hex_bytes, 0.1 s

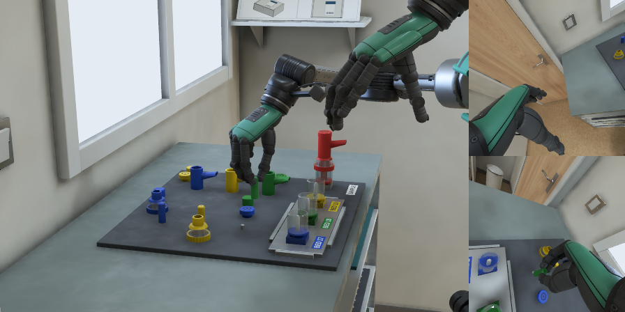R 32 433 1350, 0 100 0, -86 0 -51, 7, tips 16 34 124, 24 57 125, 7 56 126, -10 40 63, -21 39 56. L 183 217 926, 1 100 0, 99 -1 11, 96, tips 15 12 123, 21 -106 124, 4 -106 125, -13 -107 122, -28 -104 102. Base. Camera 553, 0 28 96, 100 2 0

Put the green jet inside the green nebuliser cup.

8767127AD7F37FE7BAFFF7F680D8018017E97F47F77E37F08008008007F97F37FA800800800800800800000800800800800800800800800800800800800800800800800800800
